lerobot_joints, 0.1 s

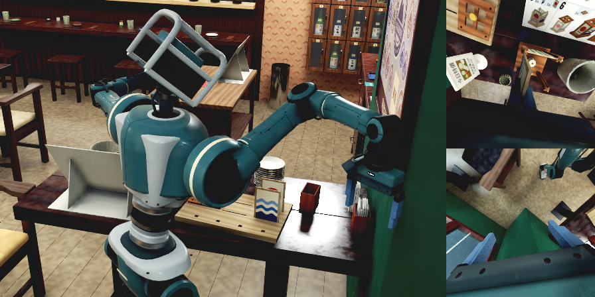R joints 116 -3 78 106 61 94 73, 257 -524 1202, 0 0 -100, 0 100 0, 110. L joints 72 85 -67 79 87 -94 33, 394 586 1047, 1 0 -100, -62 78 0, 3. Torso joints 462. Base. Camera -639 -1062 1800, 58 70 -41, 78 -63 3
{"right_j1.pos": 116.3, "right_j2.pos": -2.8, "right_j3.pos": 78.3, "right_j4.pos": 106.0, "right_j5.pos": 61.4, "right_j6.pos": 94.2, "right_j7.pos": 73.0, "right_grip.pos": 100, "left_j1.pos": 72.2, "left_j2.pos": 84.8, "left_j3.pos": -67.0, "left_j4.pos": 79.5, "left_j5.pos": 87.5, "left_j6.pos": -94.5, "left_j7.pos": 32.7, "left_grip.pos": 3, "t1.pos": 462.3, "forward.pos": 0.0, "left.pos": 0.0, "turn_left.pos": 0.0}

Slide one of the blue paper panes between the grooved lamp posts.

{"right_j1.pos": 116.3, "right_j2.pos": -2.8, "right_j3.pos": 78.3, "right_j4.pos": 106.0, "right_j5.pos": 61.4, "right_j6.pos": 94.2, "right_j7.pos": 73.0, "right_grip.pos": 100, "left_j1.pos": 71.6, "left_j2.pos": 84.8, "left_j3.pos": -67.3, "left_j4.pos": 79.5, "left_j5.pos": 87.6, "left_j6.pos": -93.6, "left_j7.pos": 32.7, "left_grip.pos": 0, "t1.pos": 462.3, "forward.pos": -0.3, "left.pos": 0.0, "turn_left.pos": 0.0}
